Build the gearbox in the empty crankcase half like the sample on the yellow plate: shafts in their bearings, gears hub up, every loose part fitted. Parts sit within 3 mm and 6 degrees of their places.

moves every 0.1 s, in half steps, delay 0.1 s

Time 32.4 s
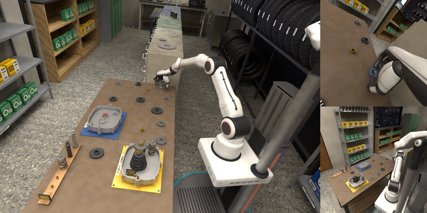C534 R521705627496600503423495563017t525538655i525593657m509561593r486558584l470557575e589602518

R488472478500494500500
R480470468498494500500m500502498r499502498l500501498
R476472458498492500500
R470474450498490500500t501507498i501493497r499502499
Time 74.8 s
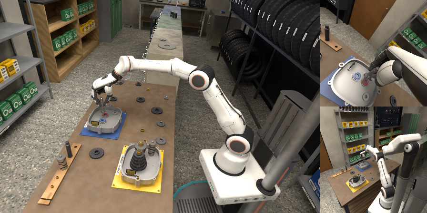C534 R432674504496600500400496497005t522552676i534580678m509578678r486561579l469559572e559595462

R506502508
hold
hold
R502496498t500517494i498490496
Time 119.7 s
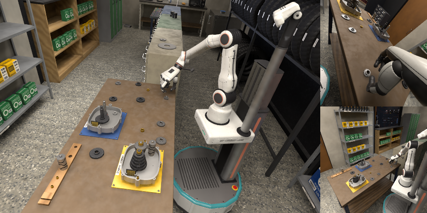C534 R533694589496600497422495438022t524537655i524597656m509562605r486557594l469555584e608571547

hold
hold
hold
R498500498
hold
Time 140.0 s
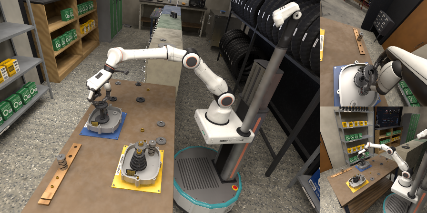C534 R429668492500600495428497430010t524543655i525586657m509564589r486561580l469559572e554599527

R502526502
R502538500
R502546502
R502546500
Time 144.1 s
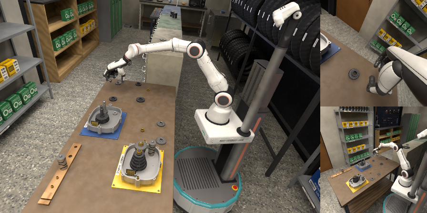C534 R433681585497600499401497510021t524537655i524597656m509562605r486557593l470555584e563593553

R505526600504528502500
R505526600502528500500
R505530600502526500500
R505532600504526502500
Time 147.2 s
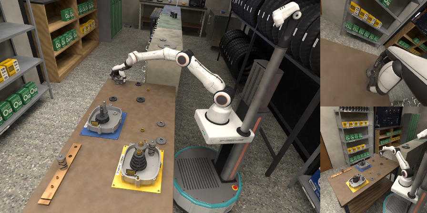C534 R430705628496600502411496546018t524539655i524594657m509562605r486557594l470555585e552614567

R504496498t500505500i500495500
hold
R504496498i500494500
Rt500502500i501494500
Rt500502500i501494500
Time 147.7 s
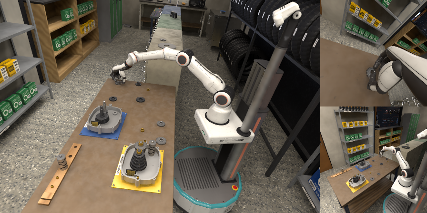C534 R431705628496600502411496546011t524543655i525589657m509562605r486557594l470555585e553613567

Ri501494499
Rt500499499i500499499
Rt500502498i500496498m500500499r500500498l500500498
Rm500500497r500501497l500501497
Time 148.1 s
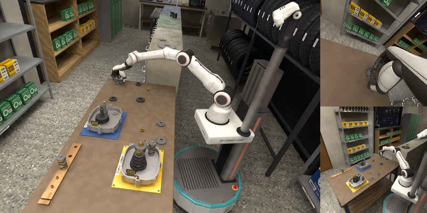C534 R431705628496600502411496546008t524544654i525585656m509562605r486557594l470555584e553613567

Rt501504499i501496499m500500496r500500496
Ri501495499m500500496r500501497l500501497
Rt501505498i501495498m500500496r500501497l500500497
Rt501506498i501494497r500501497
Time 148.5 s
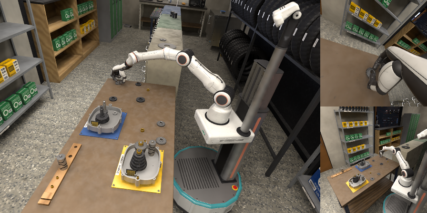C534 R431705628496600502411496546007t525544655i526584657m509562600r486558589l470557580e553613567

Rt501507498i501493497m500500497r499501497l501500498
R502492496l501501498
R502482492t500508497i501492496m500501498r500501498
R502474484
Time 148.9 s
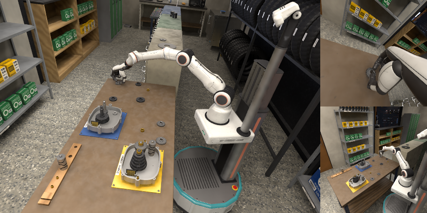C534 R431704627496600502411496546007t525544655i525584657m509562597r486559586l470557578e553613567

R504470476t501510496i502490496m500501498r500501498l500500498
R504470466
R504468458t501512495i502489495m500500498r499501498l500501498
R504470446
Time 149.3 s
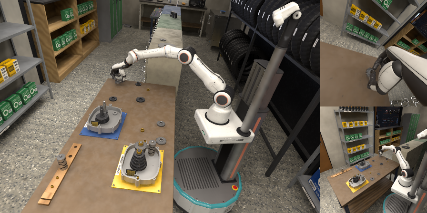C534 R431698620496600502412495546008t524544655i526583658m509563595r486560584l469558576e555607563

R504468438t501513495i502488494m500500498r500500498
R504466430
R504464424t502514494i503487493m500501497r500501498l501500498
R504464414
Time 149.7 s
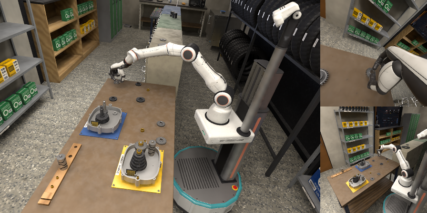C534 R431691605496600502412495546008t524545655i526584658m509563592r486560582l469558575e558599555

R503462408t501515494i502485492r500501498l500501498
R503462402
R503462400500500500500m500500498r500501498
R503464400
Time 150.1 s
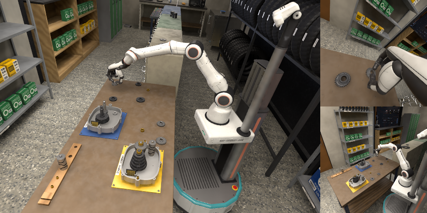C534 R431683584495600502412495546008t524545656i525584658m509564590r486561580l469559573e563592546

R505466398
R505468400
R503466400
R503468400
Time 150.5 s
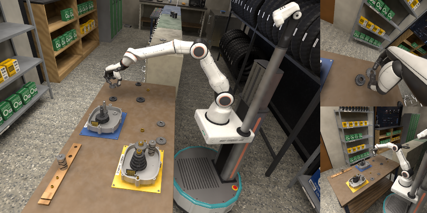C534 R431676562495600502412495546008t524545656i525583658m509564589r486561580l469559573e566587537

R503468398
R503470400
R503470400
R503472398
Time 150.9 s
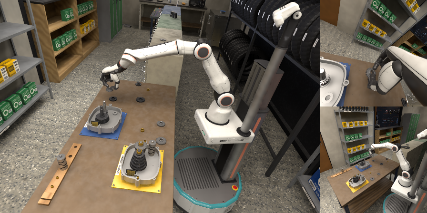C534 R432670540495600502412495546008t524545656i525583658m509564589r486561580l469559573e569585529

R503474398
R503476400
R503478400
R504488412
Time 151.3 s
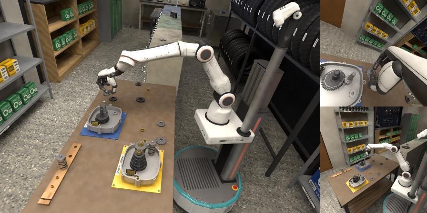C534 R432665517496600502412495546008t524545656i525583658m509564589r486561580l469559573e568586521

R502496430
R502498462
R502498488
hold
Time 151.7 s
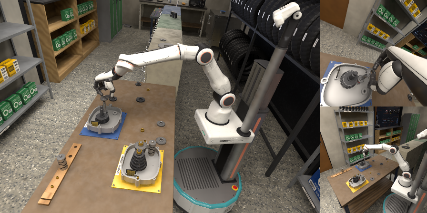C534 R432665506496600502411495546008t524545656i525583658m509564589r486561580l469559573e567587518

hold
hold
hold
R502498504
R502498506
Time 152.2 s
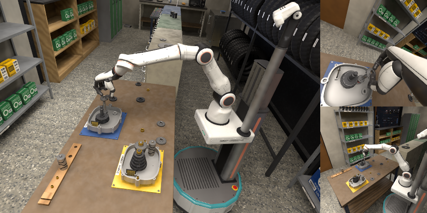C534 R432665507496600502411496546008t524545656i525583658m509564589r486561580l469559573e567587518

hold
hold
hold
R502506498
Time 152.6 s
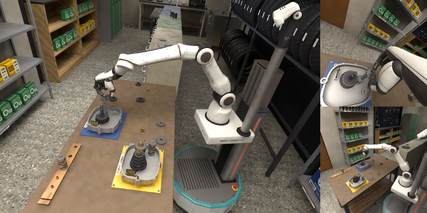C534 R432665507496600502411496546008t524545656i525583658m509564589r486561580l469559573e567587518

R502514494
R502516496
R502512500
R502514502
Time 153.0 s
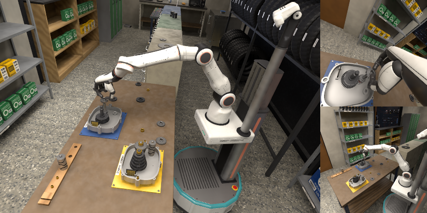C534 R432669506496600502411496546008t524545656i525583658m509564589r486561580l469559573e567588518

R502522502
R502530502
R502536502
R502538502
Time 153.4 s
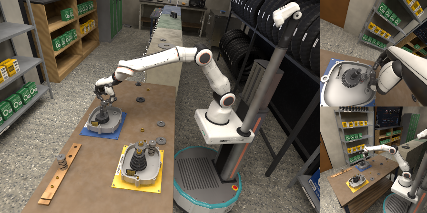C534 R432675506496600502411496546008t524545656i525583658m509564589r486561580l469559573e565589517

R502536502
R502530502
R502526502
R502518500
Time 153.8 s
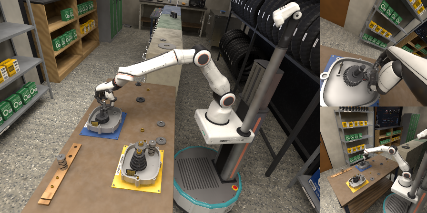C534 R432683506496600502411496546008t524545656i525583658m509564589r486561580l469559573e564590517

R502512502
R502506502
Rt502515493
hold
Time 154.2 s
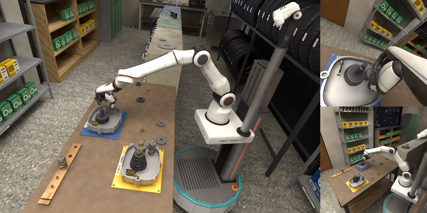C534 R432685506496600502411496546008t524545656i525583658m509564589r486561580l469559573e563591517

hold
Rt501508497i501493496
R502498502t499500500i500499500
R502496502t500499500i500501500
R502494502t500498500i500502500
R502486500t500497500i499503500
R502476500t500496500i499507500m500499503r500499502l500499502
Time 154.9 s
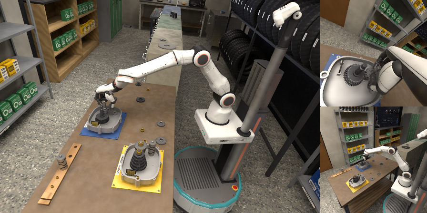C534 R432684506496600502411496546010t524543656i525585658m509564589r486561580l469559573e564590517

R502460500t500492499i499511499m500499508r500497505l501497504
R504450502m500499508r500495506l502496506
R510442510500498500500t500497499m500500509r500498508l501498507
R520446524500492500500m500500508
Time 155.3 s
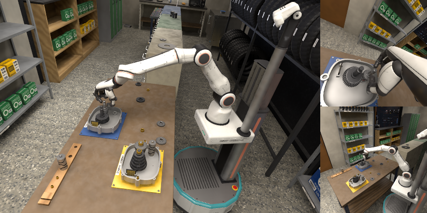C534 R432675506496600502411496546022t524536655i524596657m509562597r486557586l470555578e567588518

R536466548500484500500t500501500m500499507r500501505l500501504
R552494568500476500500r500500503l501500503
R562514580498472500500r500500503
R562522582498472498500l500500502
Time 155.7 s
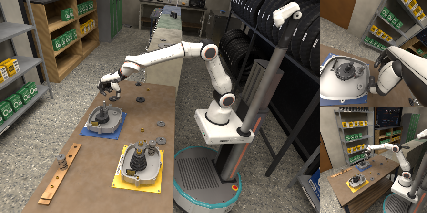C534 R441670518495600502406495533021t524536654i524596657m509561605r486558592l470556583e579579525

R560528580500474498500l500500501
R560530576500474498500
R554528568498476498500
R548524560498480500500
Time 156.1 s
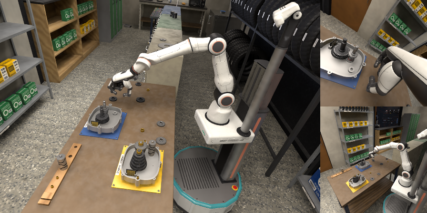C534 R454677535495600501401495512021t524536655i524596657m509561605r486558593l470556585e588575532

R544524554498482500500
R544524554498480498500
R542524554500480498500
R542524554500480498500
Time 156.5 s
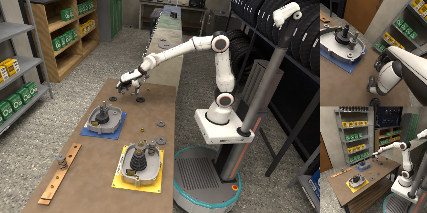C534 R464682547495600500400495498021t524536655i524596657m509561605r486558593l470556585e592573536

R544526556500480498500
R548528560498478500500
R552530568498476500500
R556530572500474500500
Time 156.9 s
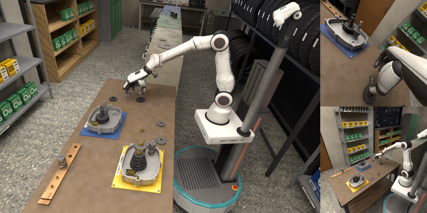C534 R474688560495600499402495482021t524536655i524596657m509561605r486558593l470556585e593574541

R554526570500476498500
R544520558500480498500
R528512534500486498500
R510504512
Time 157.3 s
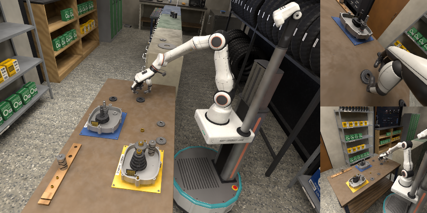C534 R484693574495600498406494466021t524536655i524596657m509561605r486558593l470556585e592575547

hold
hold
R502500498
hold
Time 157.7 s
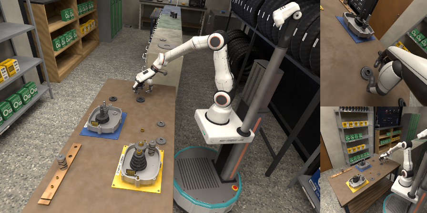C534 R484694575495600498407495465021t524536655i524596657m509561605r486558593l470556585e592575547

hold
hold
R502498498
hold
hold
R500498498
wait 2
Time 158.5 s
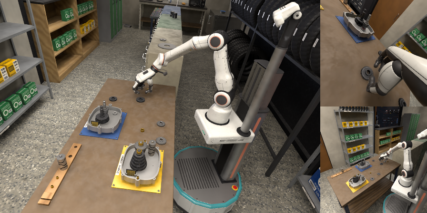C534 R484694574496600498407495465021t524536655i524596657m509561605r486558593l470556585e592575547

R490514494
R480530490
R482540492
R494536498
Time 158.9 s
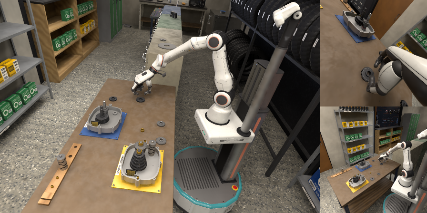C534 R482698573496600498407496464021t524536655i524596657m509561605r486558593l470556585e587577549

R500530500
R502520500
R502510500
hold
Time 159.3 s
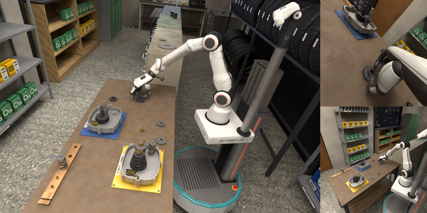C534 R481705573496600498407496465021t524536655i524596657m509561605r486558593l470556585e585578550

hold
hold
R504498500t500505500i500495500
hold
R504498500i501495500
